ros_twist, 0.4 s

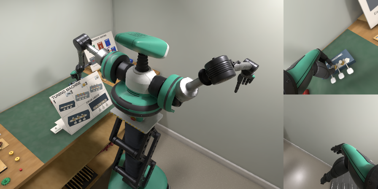R 391 -450 419, 0 0 -100, 100 0 0, 96, tips 15 -12 123, 21 106 124, 4 106 125, -13 107 122, -28 104 102. L 112 775 58, -2 0 -100, -2 -100 0, 0, tips 15 -36 124, 16 -58 126, 7 -44 66, -9 -41 58, -21 -40 53. Base. Camera -746 -526 1092, 64 44 -62, 60 -80 5

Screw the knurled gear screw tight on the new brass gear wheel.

right_twist: {linear: {x: 0.000, y: 0.000, z: 0.000}, angular: {x: 0.00, y: 0.00, z: 0.00}}
right_gripper: {position: 0.096}
right_thumb: {thumb_x: 0.000, thumb_y: 0.000, thumb_z: 0.000}
right_index: {index_x: 0.000, index_y: 0.000, index_z: 0.000}
right_middle: {middle_x: 0.000, middle_y: 0.000, middle_z: 0.000}
right_ring: {ring_x: 0.000, ring_y: 0.000, ring_z: 0.000}
right_little: {little_x: 0.000, little_y: 0.000, little_z: 0.000}
left_twist: {linear: {x: 0.000, y: -0.001, z: 0.001}, angular: {x: 0.01, y: -0.01, z: -0.04}}
left_gripper: {position: 0.000}
left_thumb: {thumb_x: 0.000, thumb_y: 0.000, thumb_z: 0.000}
left_index: {index_x: 0.000, index_y: 0.000, index_z: 0.000}
left_middle: {middle_x: 0.000, middle_y: 0.000, middle_z: -0.006}
left_ring: {ring_x: -0.002, ring_y: -0.002, ring_z: -0.001}
left_little: {little_x: -0.001, little_y: -0.003, little_z: -0.002}
cmd_vel: {linear: {x: 0.000, y: 0.000}, angular: {z: 0.000}}
